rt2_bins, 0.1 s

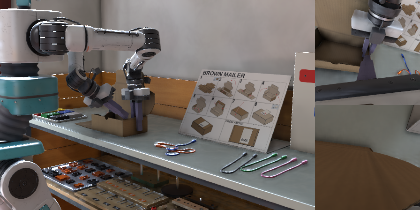R 494 -104 28, 0 -8 -100, 2 -100 8, 12. L 432 -96 89, 78 -14 -62, 16 -90 41, 0. Base. Camera -577 -1350 393, 68 72 -16, 72 -69 0

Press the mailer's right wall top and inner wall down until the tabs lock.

0 127 128 126 128 128 128 239 128 128 125 128 128 128 255 128 128 128
